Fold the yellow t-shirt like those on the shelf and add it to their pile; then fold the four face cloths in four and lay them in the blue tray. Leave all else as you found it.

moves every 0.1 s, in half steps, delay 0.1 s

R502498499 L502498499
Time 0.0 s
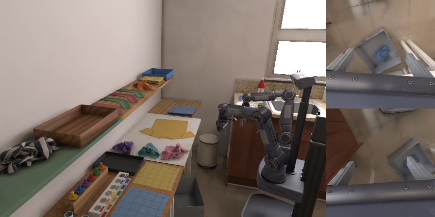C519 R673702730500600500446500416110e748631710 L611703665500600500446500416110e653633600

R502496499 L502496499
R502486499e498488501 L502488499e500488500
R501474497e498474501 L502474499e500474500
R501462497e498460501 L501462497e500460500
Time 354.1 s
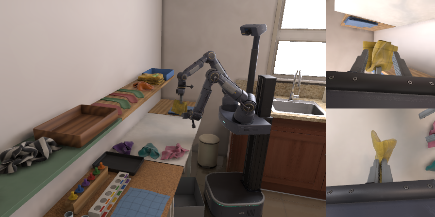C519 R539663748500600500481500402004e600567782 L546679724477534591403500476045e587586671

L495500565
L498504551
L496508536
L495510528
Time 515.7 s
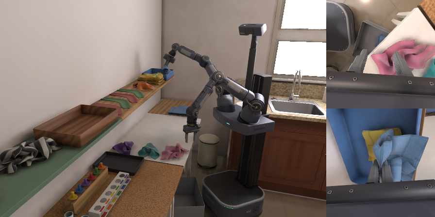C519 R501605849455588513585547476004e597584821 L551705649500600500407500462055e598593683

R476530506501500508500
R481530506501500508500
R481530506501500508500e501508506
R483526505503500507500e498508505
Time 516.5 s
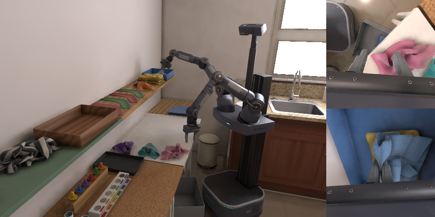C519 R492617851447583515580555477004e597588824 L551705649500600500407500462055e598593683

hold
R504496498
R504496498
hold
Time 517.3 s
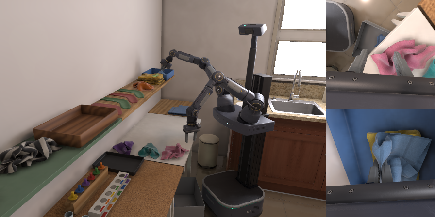C519 R494614851448584515581554477004e598586823 L551705649500600500407500462055e598593683

R531458491498500494500
R532458493498500494500
R528454490
R528446490
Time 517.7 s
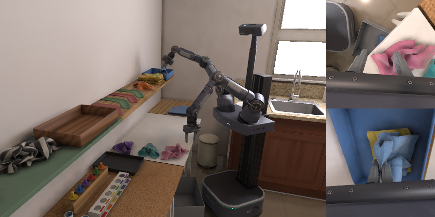C519 R499605849451586514583551476004e599583821 L551705649500600500407500462055e598593683

R529438492501500502500
R527436493
R527438493502502504500
R527438491
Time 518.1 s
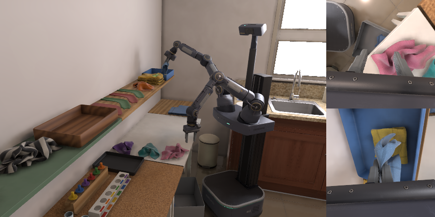C519 R505592848450585515582552476004e600579818 L551705649500600500407500462055e598593683

R532450488498506501500
R538472482491516499500
R542492476486526497500
R545498472483530496500
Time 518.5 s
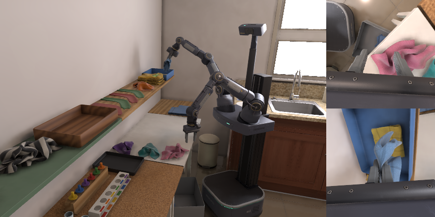C519 R512587844452587515578550462004e605574815 L551705649500600500407500462055e598593683

R545498472483530496500
R547500473483528496500
R545498474483528496500
R545498474483530496500
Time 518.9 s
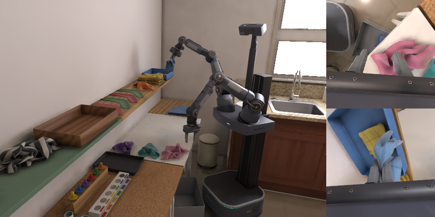C519 R519587839457589514571543444004e613569813 L551705649500600500407500462055e598594683

R547498471483530496500e534470468
R547498471483528496500
R547496471483528496500
R545498472483528496500
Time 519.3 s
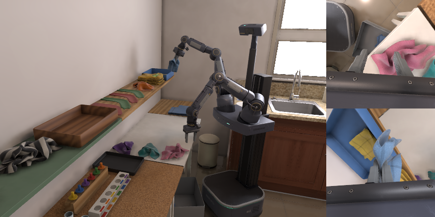C519 R528587834462592512558534426004e620563806 L551705649500600500407500462055e598594683

R539502475485530496500
R528504479488532492500
R521506482490534491500
R518508486489534489500
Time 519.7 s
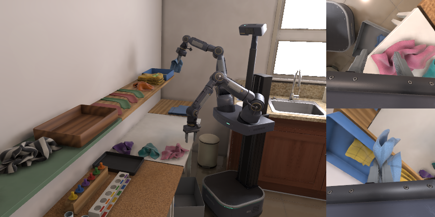C519 R533588830468594511541524412004e622559800 L551705649500600500407500462055e598594683

R520508485489534489500
R520508485489534489500
R519508483489534489500
R519506483489534489500
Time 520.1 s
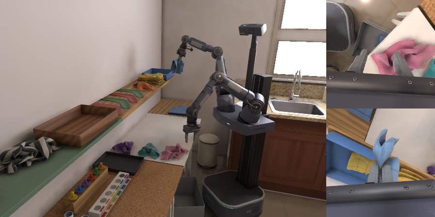C519 R537590826480597510517513402004e620560802 L551705649500600500407500462055e598594683

R517506484490534491500
R518506486490534491500
R519506483489534489500
R519506483489534489500
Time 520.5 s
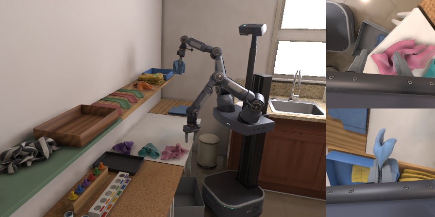C519 R539591824487599507496507400004e618562803 L551705649500600500407500462055e598594683

R516506482490534491500
R518508481490534491500
R515506485491526493500
R509502492494514496500
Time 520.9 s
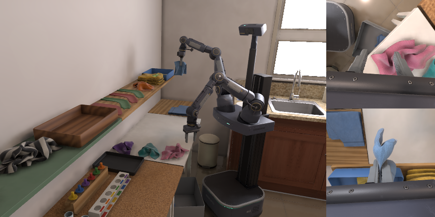C519 R542593821494600502474501403004e617562804 L551705649500600500407500462055e598594683

hold
hold
hold
hold
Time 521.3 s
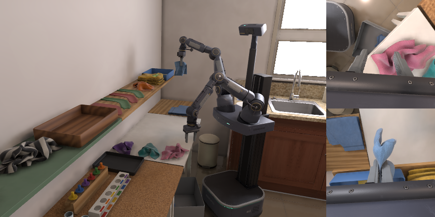C519 R542593820495600501472500404004e617563804 L551705649500600500407500462055e598594683

hold
hold
hold
hold
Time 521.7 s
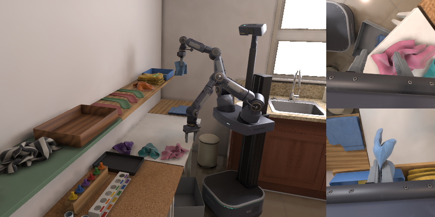C519 R542593820495600501472500404004e617563804 L551705649500600500407500462055e598594683

hold
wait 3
R499496498501500502500
R471488499504498514500
R440480502507496525500
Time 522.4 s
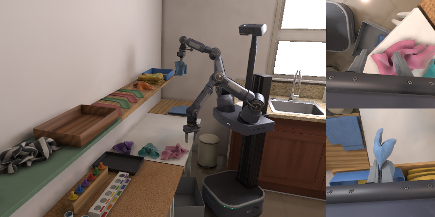C519 R540592820492600502473500404004e616563805 L551705649500600500407500462055e598594683

R423476503509494531500e471514513
R418474502509494531500e469514509
R418472500508494534500
R420476501507494532500
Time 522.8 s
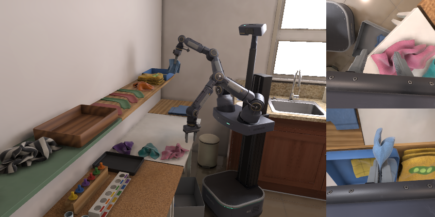C519 R520587821467594507478500403004e610566807 L551705649500600500407500462055e598593683

R418490507507494525500
R413508511503494518500
R410520512502496514500
R416520512503496512500
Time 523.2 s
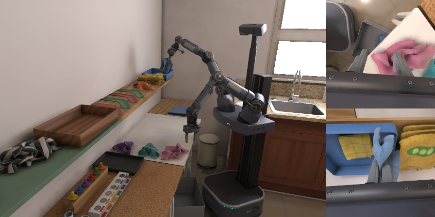C519 R504588823457590508481499402004e598573810 L551705649500600500407500462055e598593683

R450510506503498507500
R483502501
hold
hold
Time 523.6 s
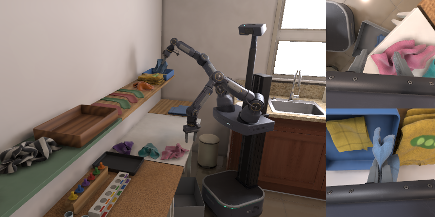C519 R497590824454588508482500402004e592576809 L551705649500600500407500462055e598593683

hold
hold
hold
R503514507496498500500
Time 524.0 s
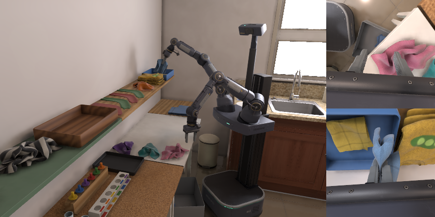C519 R497590824454588508482500402004e592576809 L551705649500600500407500462055e598593683

R503532518492498497500
R502544525489498494500
R504544524489498494500
R505540528488498497500
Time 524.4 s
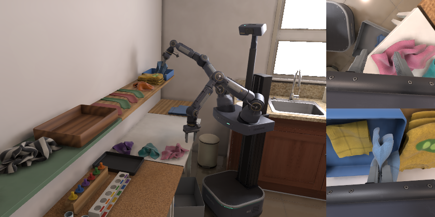C519 R497598829457590502484494402004e591580813 L551705649500600500407500462055e598593683

R509536535487498499500
R511534541485500500500
R509534542485500500500
R508532540486500502500
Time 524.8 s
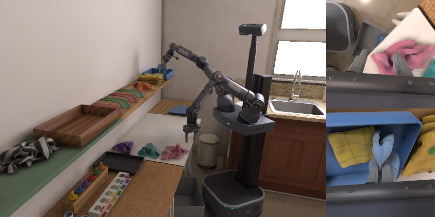C519 R498606837457590492484484403004e591586818 L551705649500600500407500462055e598593683

R508530538484500504500
R509528535485500506500
R509526535487502505500
R507524532489502505500
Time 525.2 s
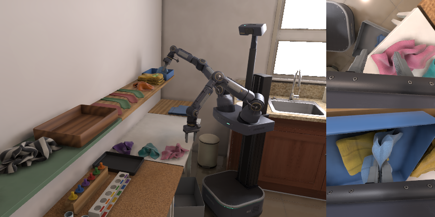C519 R499613846454587482484473405004e591591823 L551705649500600500407500462055e598593683

R506520530490502507500
R508520529492502506500
R509516527492502506500
R507510517495500504500
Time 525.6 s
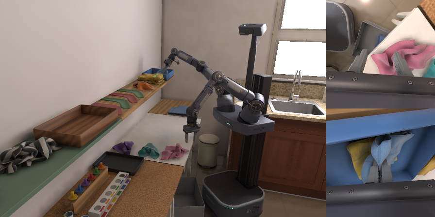C519 R500617851451584478484467407004e592595826 L551705649500600500407500462055e598593683

hold
hold
hold
hold
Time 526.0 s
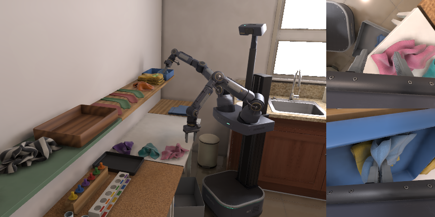C519 R500617852450584477485466407004e592596826 L551705649500600500407500462055e598593683

R504498498500500500504
hold
R504498498500500500508
hold
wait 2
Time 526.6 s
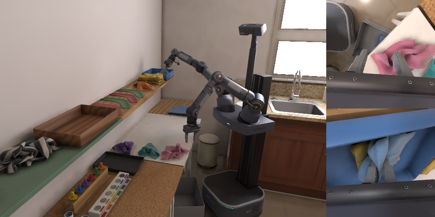C519 R500617852450584477485466407012e591596826 L551705649500600500407500462055e598593683

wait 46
R504498498500500500506
hold
hold
hold
hold
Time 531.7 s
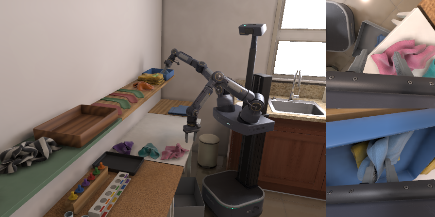C519 R500617852451584477485466407018e591596826 L551705649500600500407500462055e598593683

hold
R506494499
R512486502
R515478504500500500506
R518474507
R519474509501500502508
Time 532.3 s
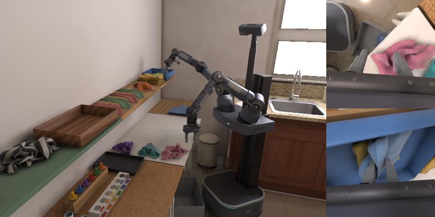C519 R502614853451584477485466407018e590595825 L551705649500600500407500462055e598593683

R520472511503500503500
R523466514507502501504
R523464514509502501500
R520456507512502502510
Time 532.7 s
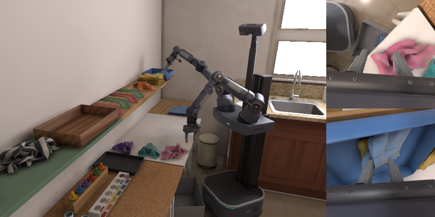C519 R505609856450584480484469406030e590593823 L551705649500600500407500462055e598593683

R511438491522506501500
R505418476530510500510
R506410469535510500500
R503424472529508501500
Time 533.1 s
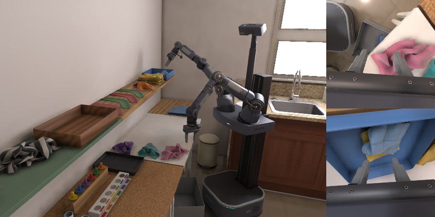C519 R507594853449586499480487403051e594583818 L551705649500600500407500462055e598593683

R504454485518506501500
hold
hold
hold
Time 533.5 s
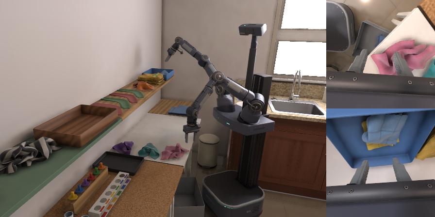C519 R507588852449586508477495403051e595580816 L551705649500600500407500462055e598593683

hold
hold
B500499508
B501496525
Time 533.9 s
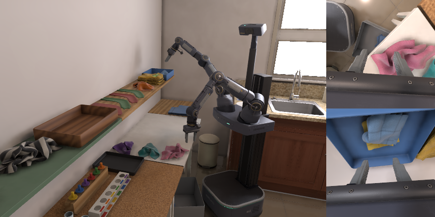C519 R505588850449586507478494403051e595580815 L552705648500600500408500461055e598593682

B502494542
B503493550
B503494545
B502495532
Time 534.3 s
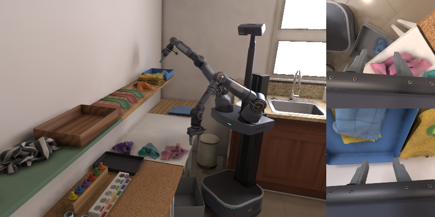C519 R489588832448586501490495401051e582580808 L559706637500600500413500451055e602594676

hold
hold
hold
hold
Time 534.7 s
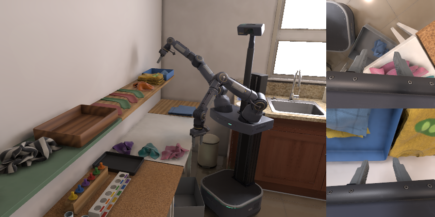C519 R487588828448586499492495400051e579580806 L562705635500600500414500449055e603593675

hold
hold
hold
R509504501498516501500
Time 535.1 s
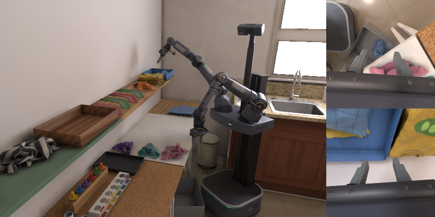C519 R486588828448586499492495400051e579580806 L561705635500600500414500449055e603593675

R512510502496530500497
R514512503494538501500
R512512503494538501500
R512512503494538501500
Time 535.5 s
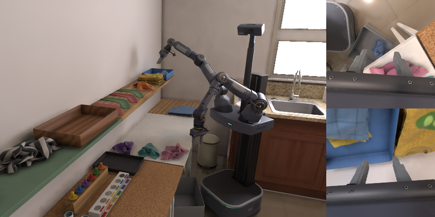C519 R488591829449586509469491405048e586577808 L561705635500600500414500449055e603593675

R512512503494540501500
R512512503494540501500
R514512503494540501497
R514514503494538501500
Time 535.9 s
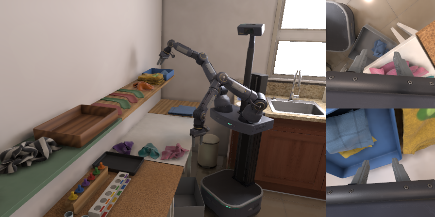C519 R490594830454586520441486421045e589574807 L561705635500600500414500449055e603593675

R515512504494538501500
R514512503494538501500
R514512503494540501497
R514512503496538500500
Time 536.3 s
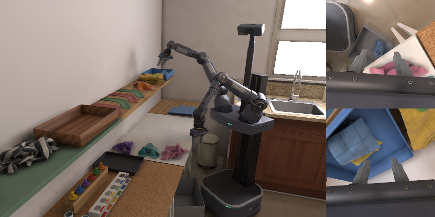C519 R492597831460587528421483441042e589573806 L561705635500600500414500449055e603593675

R516514502494538501500
R515514500494538501500
R516512502494540501500
R513512501493540499500
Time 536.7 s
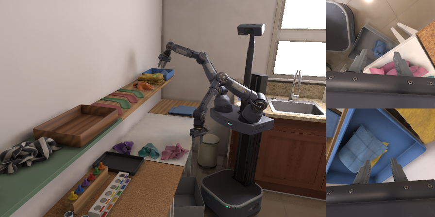C519 R495600831469589534408481465042e588573805 L561705635500600500414500449055e603593675

R516514502493538499497
R516514502494538501500
R515512500496538500496
R515512500496540500500e477518501
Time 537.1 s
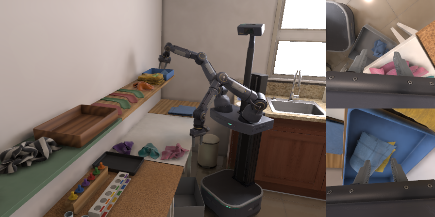C519 R497604831479590538402480492038e585574804 L561705635500600500414500449055e603593675

R515514500494540501500e475522508
R516514502494538501500e479520507
R515512500494536501500
R512508497496524500500
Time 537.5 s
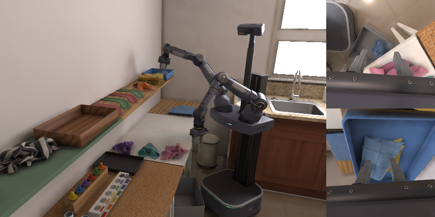C519 R499607832488592538404480519038e581577805 L561705635500600500414500449055e603593675

hold
R504498500
hold
hold
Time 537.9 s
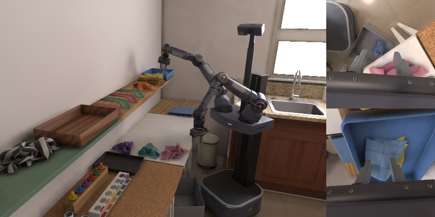C519 R499607832489592537404481521038e580578804 L561705635500600500414500449055e603593675

R507520491499502492496
R511542480496506484494
R511554474496508480500
R511552476495508483500
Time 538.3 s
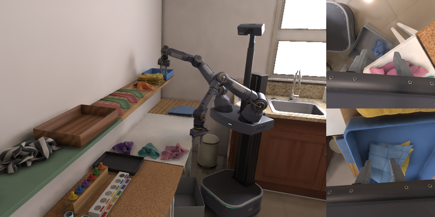C519 R500615828501593536404491525034e577581804 L561705635500600500414500449055e603593675

R510544487497504488500
R511534500
R510530509
R510528509
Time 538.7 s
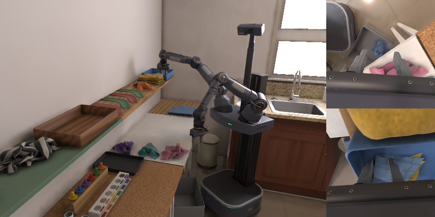C519 R502622828505594535404495526032e576583806 L561705635500600500414500449055e603593675

R506522504
R504512500
R502508499
R504506498
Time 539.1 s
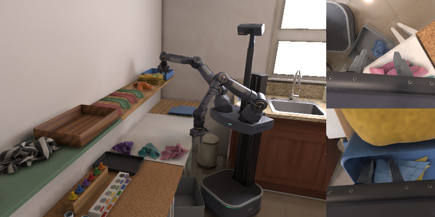C519 R502626828504594535404495526031e577583808 L561705635500600500414500449055e603593675

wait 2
R502506499
hold
R502504499498500501500
R503502501492500501500
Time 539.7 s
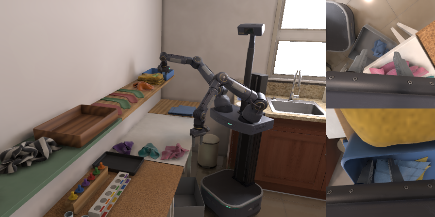C519 R502626828504594534404495526032e577583808 L561706635500600500414500449055e603593675

R501498502486500504500
R502494504483500505500
R502490504485500506500
R505494502491500504500
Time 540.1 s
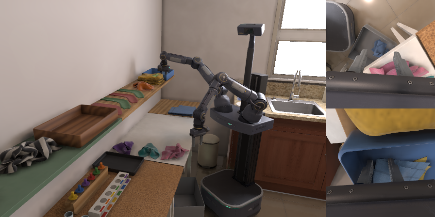C519 R502625829501597524404495526032e578584809 L561705635500600500414500449055e603593675

R504500500
R505506502
R503506501
hold
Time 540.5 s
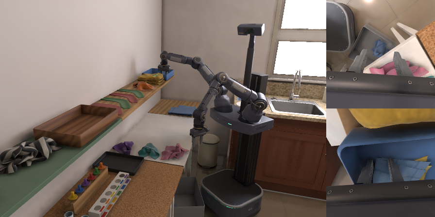C519 R502626829501597523404495526032e578584810 L561705635500600500414500449055e603593675

R502500499500500500497
R502500499500500500496
R503500501500500500509
hold
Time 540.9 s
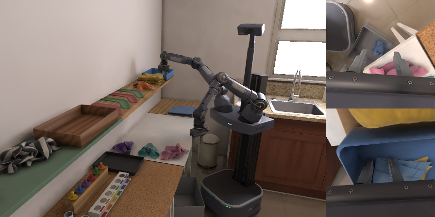C519 R502626829502597523404495526030e578585810 L561705635500600500414500449055e603593675

hold
R504500498
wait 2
R504500498501500502496
hold
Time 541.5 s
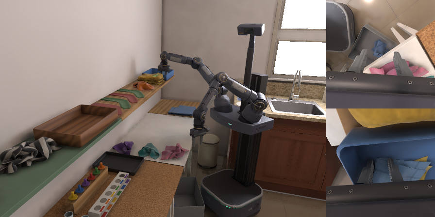C519 R502626830501597523404495526030e578585810 L561705635500600500414500449055e603593675

hold
hold
hold
hold
R504500498500500500496
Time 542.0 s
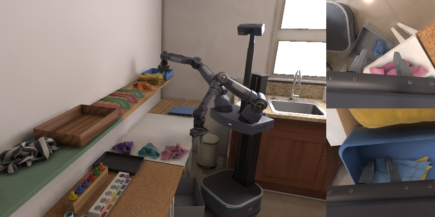C519 R502626829501597523404495526023e578584810 L561705635500600500414500449055e603593675

hold
hold
hold
R502500499500500500496
hold
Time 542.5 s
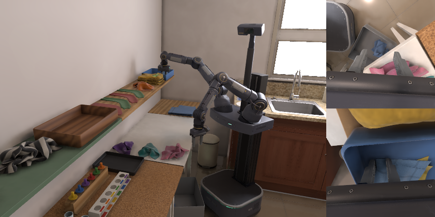C519 R502626829501597523404495526019e578584810 L561705635500600500414500449055e603593675

hold
hold
R504500500498500501496
hold
hold
